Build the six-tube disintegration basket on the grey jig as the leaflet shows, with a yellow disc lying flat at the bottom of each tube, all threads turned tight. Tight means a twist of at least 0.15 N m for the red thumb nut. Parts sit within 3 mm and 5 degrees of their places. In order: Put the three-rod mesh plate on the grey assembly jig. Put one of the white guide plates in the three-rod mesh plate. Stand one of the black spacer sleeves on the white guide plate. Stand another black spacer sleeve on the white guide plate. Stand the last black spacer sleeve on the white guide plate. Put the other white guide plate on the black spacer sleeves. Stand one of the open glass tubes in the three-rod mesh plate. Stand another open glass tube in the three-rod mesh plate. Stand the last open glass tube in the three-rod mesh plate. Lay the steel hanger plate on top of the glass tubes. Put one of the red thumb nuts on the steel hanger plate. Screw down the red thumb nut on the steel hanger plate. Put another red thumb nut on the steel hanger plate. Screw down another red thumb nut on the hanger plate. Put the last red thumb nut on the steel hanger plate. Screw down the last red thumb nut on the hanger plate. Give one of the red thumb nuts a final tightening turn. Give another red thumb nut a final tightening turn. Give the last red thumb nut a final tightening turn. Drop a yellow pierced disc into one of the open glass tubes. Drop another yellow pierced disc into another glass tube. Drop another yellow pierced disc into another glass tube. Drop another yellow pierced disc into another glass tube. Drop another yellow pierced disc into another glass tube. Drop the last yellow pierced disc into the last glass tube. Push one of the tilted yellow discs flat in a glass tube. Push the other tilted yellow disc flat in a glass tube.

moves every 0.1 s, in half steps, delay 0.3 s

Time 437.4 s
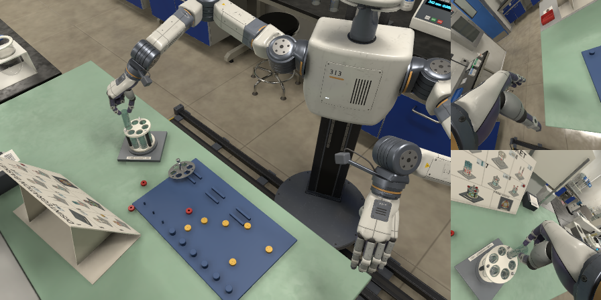C548 R400708487492600500405493469009t515530624i515564625m507545563r490543556l478541551e475654563 L564697350500600500537500593096t515512623i521394624m504394625r487393622l472396602e648683380

hold
R500500500
R500494500
R500490500
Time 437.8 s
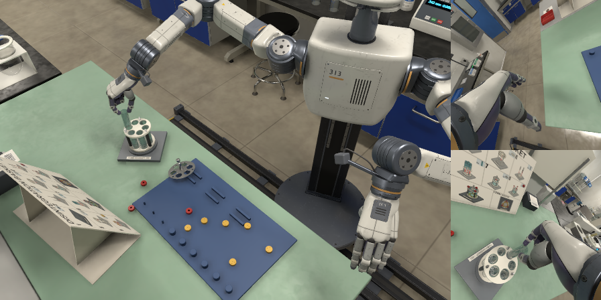C548 R400708487492600500405493469009t515530624i515564625m507545563r490543556l478541551e475654563 L564697350500600500537500593096t515512623i521394624m504394625r487393622l472396602e648683380

R500490500
hold
hold
hold
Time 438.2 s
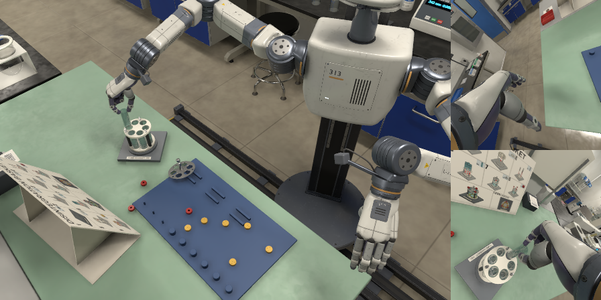C548 R400707487492600500405493469009t515530624i515564625m507545563r490543556l478541551e475654563 L564697350500600500537500593096t515512623i521394624m504394625r487393622l472396602e648683380

R498500500
R496500502
R496502502
R498506500
R500510500
R500512500
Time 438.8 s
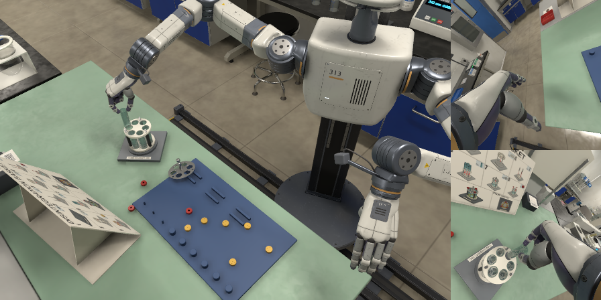C548 R399706487492600500405493469009t515530624i515564625m507545563r490543556l478541551e475654563 L564697350500600500537500593096t515512623i521394624m504394625r487393622l472396602e648683380

R500512500
R500500500
hold
hold
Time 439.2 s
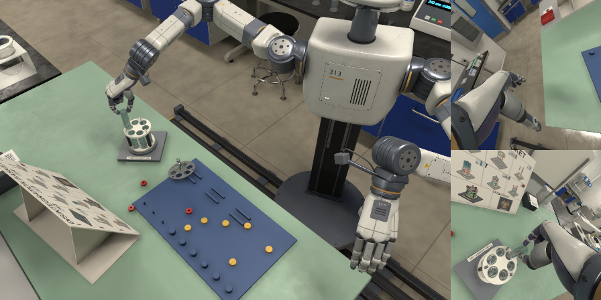C548 R399708487492600500405493469009t515530624i515564625m507545563r490543556l478541551e475654562 L564697350500600500537500593096t515512623i521394624m504394625r487393622l472396602e648683380

hold
hold
Rt503512497i502489497
hold
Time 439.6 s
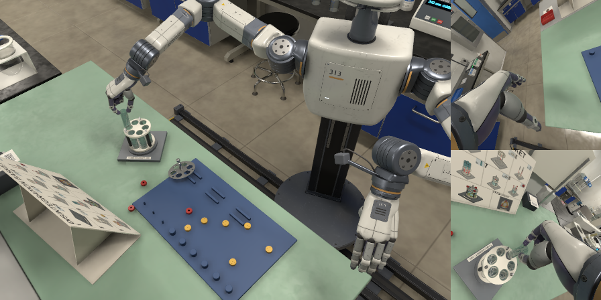C548 R399708487492600500405493469009t515530624i515564625m507545563r490543556l478541551e475654562 L564697350500600500537500593096t515512623i521394624m504394625r487393622l472396602e648683380

hold
R500496500
R500492500
R500490500
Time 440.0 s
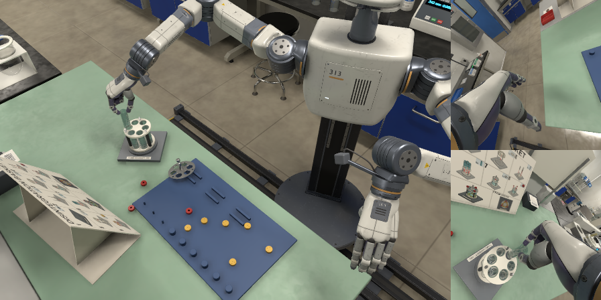C548 R399708487492600500405493469009t516530624i515564625m507545563r490543556l478541551e475654562 L564697350500600500537500593096t515512623i521394624m504394625r487393622l472396602e648683380

hold
Rt500512497
hold
hold
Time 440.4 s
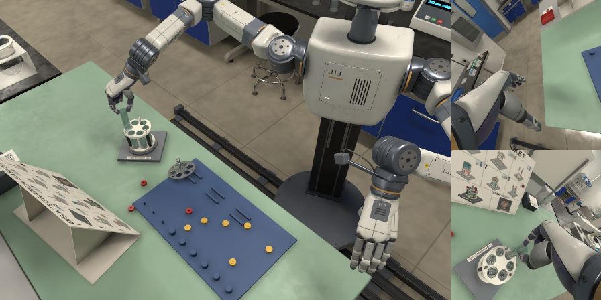C548 R399706487492600500405493469009t516530624i516564625m507545563r490543556l478541551e475653563 L564697350500600500537500593096t515512623i521394624m504394625r487393622l472396602e648683380

R500474500
R500452498
R507444486
R517460469
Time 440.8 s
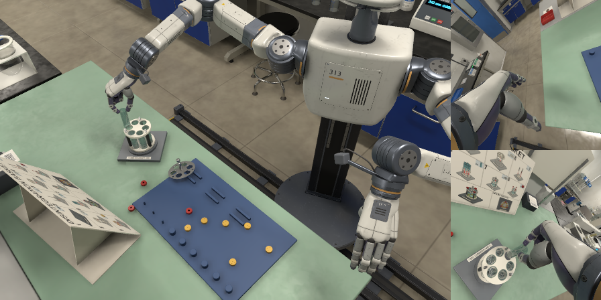C548 R399706487492600500405493469009t516530624i516564625m507545563r490543556l478541551e475653563 L564697350500600500537500593096t515512623i521394624m504394625r487393622l472396602e648683380

R534488439
R551514410
R562538392
R566550386
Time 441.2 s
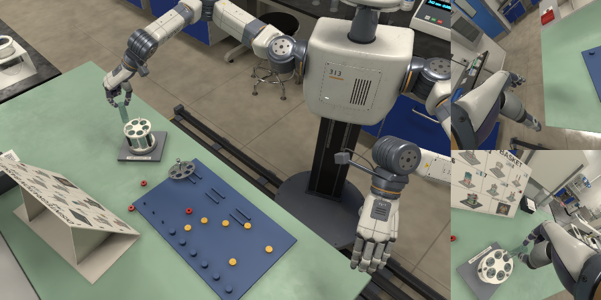C548 R400697485492600500405493469009t516530624i516564625m507545563r490543556l478541551e474653562 L564697350500600500537500593096t515512623i521394624m504394625r487393622l472396602e648683380

R566556386
R564560386
R564566390
R562570392
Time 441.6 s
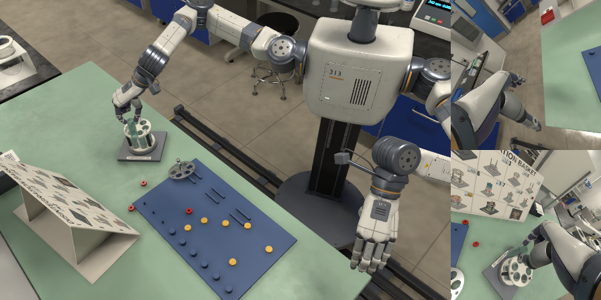C548 R413704463492600500405493469009t516530624i516564625m507545563r490543556l478541551e463660549 L564697350500600500537500593096t515512623i521394624m504394625r487393622l472396602e648683380

R556572402
R549572416
R532566447
R515552475
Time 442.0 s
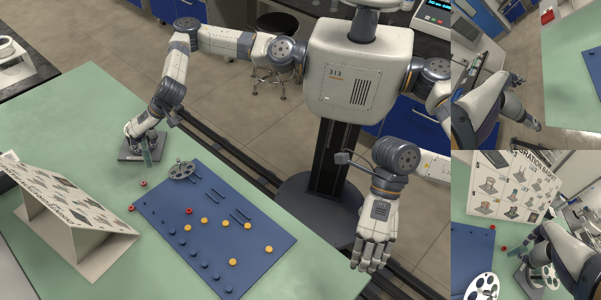C548 R424715444492600500405493469009t516530624i516564625m507545563r490543556l478541551e456671536 L564697350500600500537500593096t515512623i521394624m504394625r487393622l472396602e648683380

R504530494
hold
hold
hold
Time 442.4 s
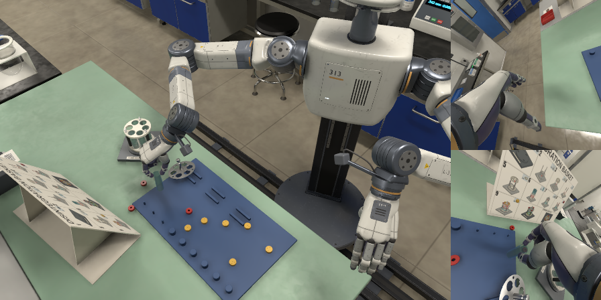C548 R431729432492600500405493469009t516530624i516564625m507545563r490543556l478541551e453682524 L564697350500600500537500593096t515512623i521394624m504394625r487393622l472396602e648683380

hold
R500502500
R500504500
R500506500500502498500
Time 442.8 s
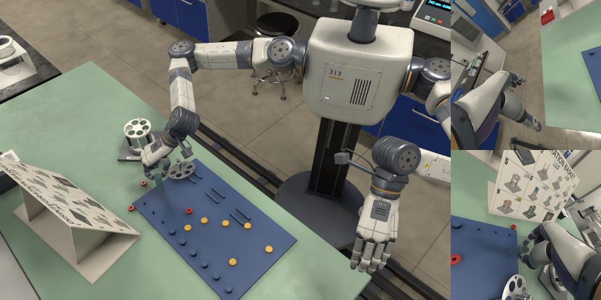C548 R431730432492600500405493469009t516530624i516564625m507545563r490543556l478541551e453682524 L564697350500600500537500593096t515512623i521394624m504394625r487393622l472396602e648683380

R500506500
R500506500500500498500
R500506500
R500506500502500498500
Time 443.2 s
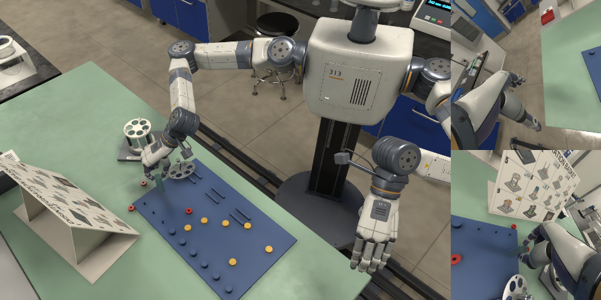C548 R431730432493600500405493470009t516530624i516564625m507545563r490543556l478541551e453682524 L564697350500600500537500593096t515512623i521394624m504394625r487393622l472396602e648683380

R500506500
R500506498
R500500500
hold
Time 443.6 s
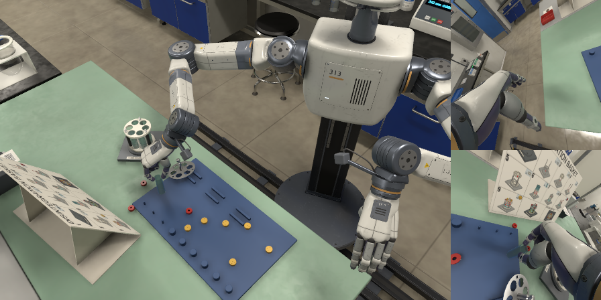C548 R431732432494600500405495470009t516530624i516564625m507545563r490543556l478541551e453683523 L564697350500600500537500593096t515512623i521394624m504394625r487393622l472396602e648683380

hold
hold
hold
hold
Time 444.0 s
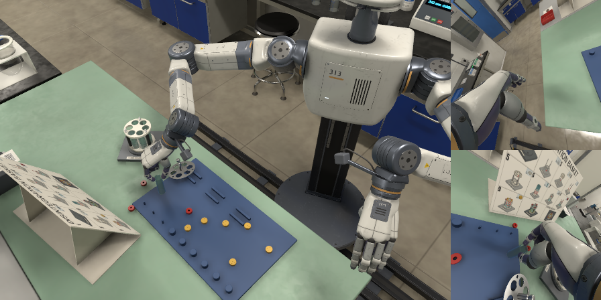C548 R431732432494600500405495470009t515530624i516564625m507545563r490543556l478541551e453683523 L564697350500600500537500593096t515512623i521394624m504394625r487393622l472396602e648683380

Rt501510497i501491498
Rt500504499i500496499
Rt500499500i500501500
Rt500497500i500502500
Rt500495500i500504500
Rt500490500i500509500m500499504r500499504l500500502
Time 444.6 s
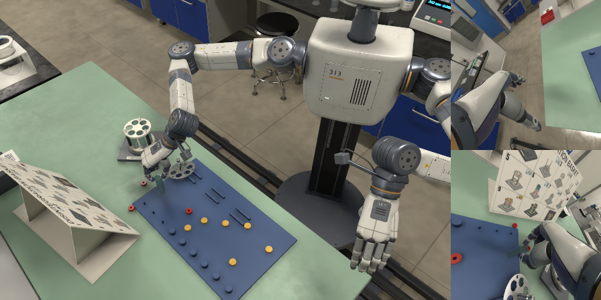C548 R431732432494600501405495470009t515530624i515565625m507545563r490543556l478541551e453683523 L564697350500600500537500593096t515512623i521394624m504394625r487393622l472396602e648683380

Rt500492500m500498507l500499503
Ri500505500m499499509r500498507l501498506
Ri500501500
Rm500501504r500501503l500500503
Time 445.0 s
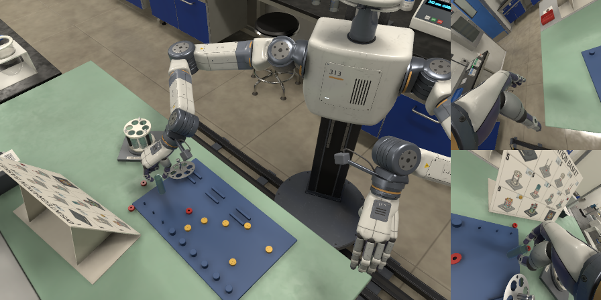C548 R431732432494600501405495470020t515522624i515572626m507544565r490542558l478541552e453683523 L564697350500600500537500593096t515512623i521394624m504394625r487393622l472396602e648683380

Rr500500502l500500502
Rm500500502r500500502
Rr500499502
Rl501500501
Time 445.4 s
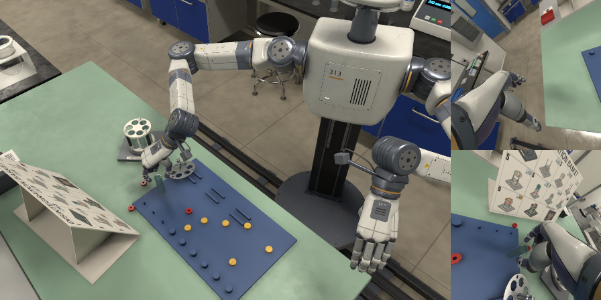C548 R431732432494600501405495470025t515519624i515575626m507544573r490542564l478540558e453683523 L564697350500600500537500593096t515512623i521394624m504394625r487393622l472396602e648683380

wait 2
R500476500t500501500i500498500
R498456500t500506500i500493499m500500499r500500499l500500499
R496458500498500498500t500502500i500497499m500501500r500500501l500499500
R496480502496498498500t500506499i500494499m500500499r500500499l500500499
R498498502496498498500t500499500i500502500m500500501r500500501l500500501
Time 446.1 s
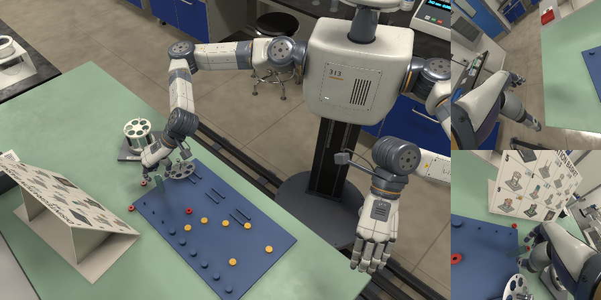C548 R431729432494600501405495470023t515520624i515574625m506543574r490541566l479539559e453683523 L564697350500600500537500593096t515512623i521394624m504394625r487393622l472396602e648683380

Ri500502501
hold
R500500500
hold
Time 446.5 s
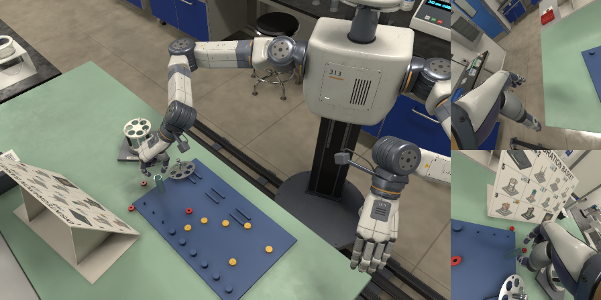C548 R431725432495600498405495469018t515524624i515570625m506543574r490540566l479539559e453681524 L564697350500600500537500593096t515512623i521394624m504394625r487393622l472396602e648683380

R500508500500502500500
R500520500
R500530500
R500532500
R500524500
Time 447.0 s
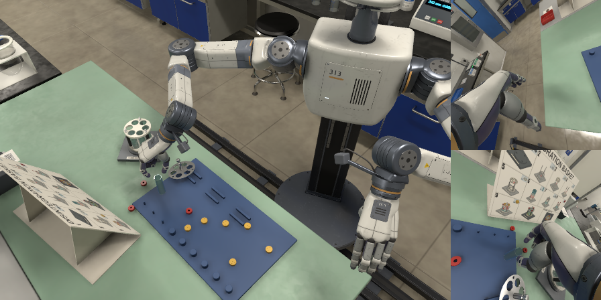C548 R431726432495600498405495470020t515522624i515572626m506543574r490541566l478539560e453681525 L564697350500600500537500593096t515512623i521394624m504394625r487393622l472396602e648683380

hold
hold
hold
Rt500505501i500493500
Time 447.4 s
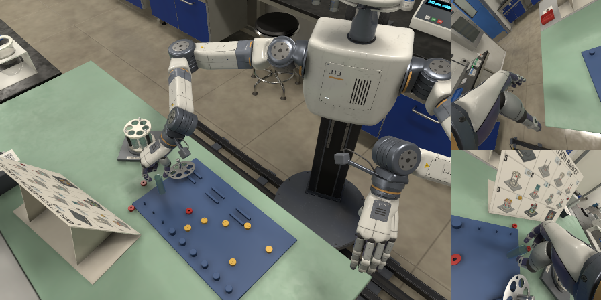C548 R431732432496600498405495470020t515522624i515572626m506543574r490541566l478539560e453682524 L564697350500600500537500593096t515512623i521394624m504394625r487393622l472396602e648683380

Rt500501500i500496499
Rt500506499i500493499m500500499r500500499l500500499
Rt500505500i500495500m500501500r500499500l501500500
Rt500503500i500497500
Rt500499500i500496500
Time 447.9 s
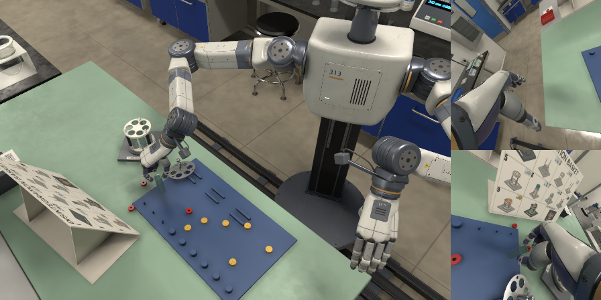C548 R431732432496600498405495470016t515524624i515567625m506543574r490541566l478539560e453682524 L564697350500600500537500593096t515512623i521394624m504394625r487393622l472396602e648683380

Rt500502499i500497499r500500499
Rt501508498i501493498m500500497r500500498l500500498
Rt501513497i502490497r500500497l500500497
Rm500500497r500500497
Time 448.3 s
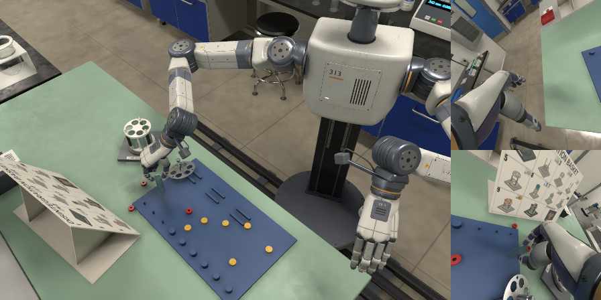C548 R431731432495600498405495470012t515527624i515564625m506544574r490540566l479539560e453682524 L564697350500600500537500593096t515512623i521394624m504394625r487393622l472396602e648683380

Ri501489497m500500497r500500497l501500497
Rt501512497m500500497r500500497
Rm500500497r500500497l501501498
Rm500500497r500500497l500500498
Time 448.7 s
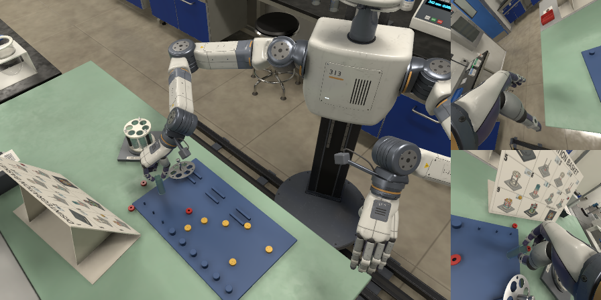C548 R431732432495600498405495470010t515529624i516563625m506544571r490540563l479539557e453682524 L564697350500600500537500593096t515512623i521394624m504394625r487393622l472396602e648683380

R500486500
R500460500m500500497r500501497l500500498
R496436504
R492428512m500500497
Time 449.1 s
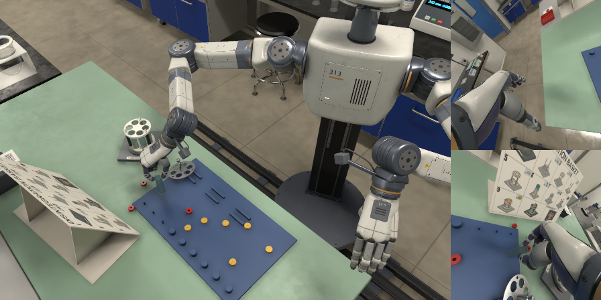C548 R431731432496600498405495470010t515529624i515563625m507544567r490539559l479540554e453682524 L564697350500600500537500593096t515512623i521394624m504394625r487393622l472396602e648683380

R479428535r500501499l500501499
R462430567
R447436596
R438442612m500501499r499502499l500501499
